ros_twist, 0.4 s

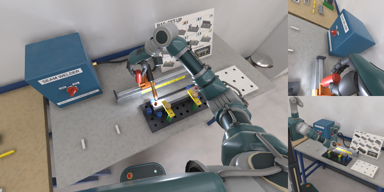R 529 -44 221, 0 -1 -100, 26 96 -1, 21, tips 15 28 124, 24 63 126, 6 66 126, -10 43 56, -22 42 51. Base. Head -9 59. Camera 121 -11 700, 50 -8 -86, -15 -99 0

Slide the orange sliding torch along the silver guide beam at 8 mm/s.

twist: {linear: {x: -0.001, y: -0.002, z: 0.000}, angular: {x: 0.00, y: 0.00, z: 0.00}}
gripper: {position: 0.006}
thumb: {thumb_x: 0.000, thumb_y: 0.000, thumb_z: 0.000}
index: {index_x: 0.000, index_y: 0.000, index_z: 0.000}
middle: {middle_x: 0.000, middle_y: 0.000, middle_z: 0.000}
ring: {ring_x: 0.000, ring_y: 0.000, ring_z: 0.000}
little: {little_x: 0.000, little_y: 0.000, little_z: 0.000}
cmd_vel: {linear: {x: 0.000, y: 0.000}, angular: {z: 0.000}}
head: {pan: 0.00, tilt: 0.00}
